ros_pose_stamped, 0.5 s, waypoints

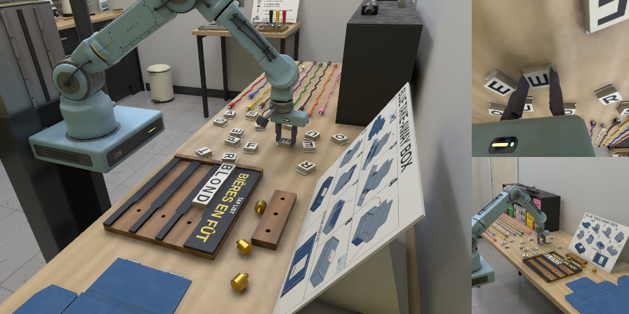R 636 143 22, 0 0 -100, -99 10 0, 35. Base. Camera 868 -736 473, -34 80 -49, 93 38 -4
pose: {position: {x: 0.6357, y: 0.1434, z: 0.0224}, orientation: {x: 0.671, y: -0.742, z: -0.001, w: 0.001}}
gripper: {position: 0.0346}
base: {forward: 0.0000, left: 0.0000, turn_left: 0.000}

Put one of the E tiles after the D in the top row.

pose: {position: {x: 0.6293, y: 0.1069, z: 0.0652}, orientation: {x: 0.674, y: -0.739, z: 0.000, w: 0.001}}
gripper: {position: 0.0000}
